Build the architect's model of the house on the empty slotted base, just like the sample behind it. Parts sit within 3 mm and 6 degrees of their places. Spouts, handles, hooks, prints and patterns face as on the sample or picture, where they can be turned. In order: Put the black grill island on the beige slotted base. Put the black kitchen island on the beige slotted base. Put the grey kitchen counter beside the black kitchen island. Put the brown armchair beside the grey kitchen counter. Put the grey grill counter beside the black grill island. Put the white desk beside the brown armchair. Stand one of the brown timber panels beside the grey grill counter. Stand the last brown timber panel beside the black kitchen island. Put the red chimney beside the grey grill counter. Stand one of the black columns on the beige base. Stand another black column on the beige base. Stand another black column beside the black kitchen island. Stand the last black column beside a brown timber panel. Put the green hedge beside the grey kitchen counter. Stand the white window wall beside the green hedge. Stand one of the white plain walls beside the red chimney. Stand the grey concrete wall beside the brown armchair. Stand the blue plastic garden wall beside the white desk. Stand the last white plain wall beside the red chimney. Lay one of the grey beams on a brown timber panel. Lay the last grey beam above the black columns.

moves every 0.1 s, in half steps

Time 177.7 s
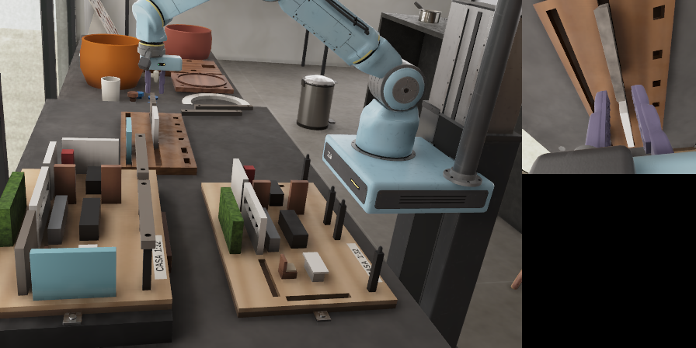C522 R439598603500600499598500521023e508514577

R498544518
R497556524
R497550520
R498532512
R499514506
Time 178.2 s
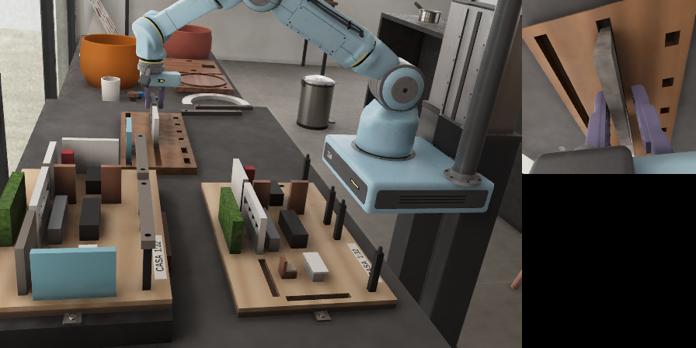C522 R438610608500600499598500521023e504521580

hold
hold
hold
R502500500500500500486
R504500501
hold
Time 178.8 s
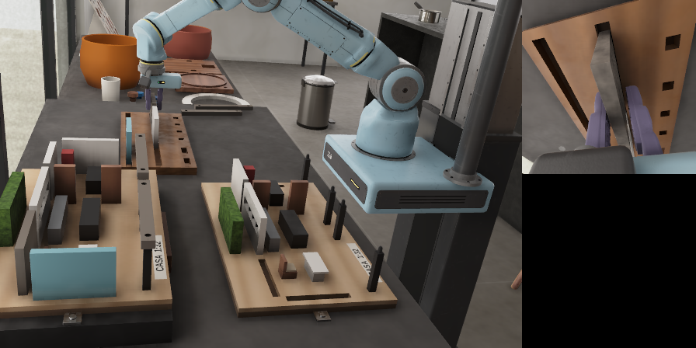C522 R438610608500600499598500521012e504521581

R502496500
R500484500500500500496
R500466500
R500438498500500500504
R503414496
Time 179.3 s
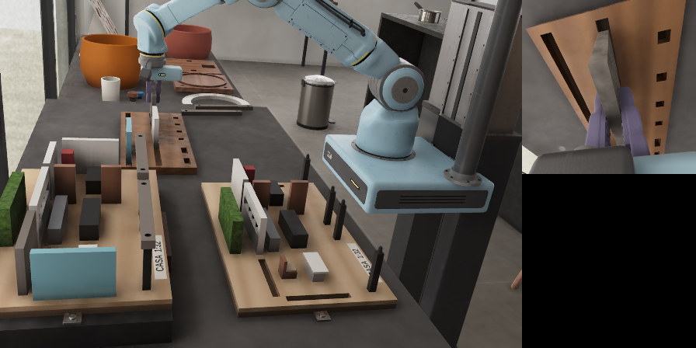C522 R439603608500600499598500521011e507517580

R509402479
R517408460
R527430435
R535452416
R541478403
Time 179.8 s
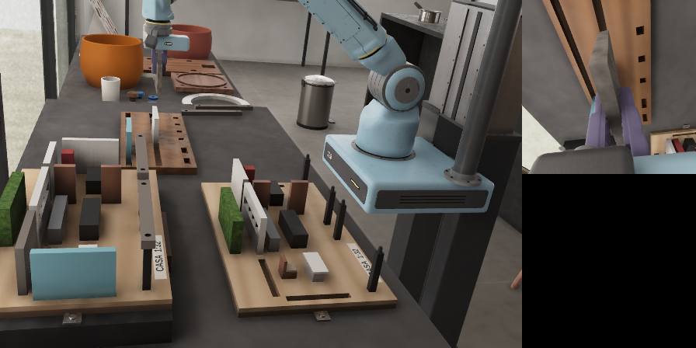C522 R444582595500600499598500521011e517503572

R544492399
R544498399
R542500401
R544500397e542482441
R542500399
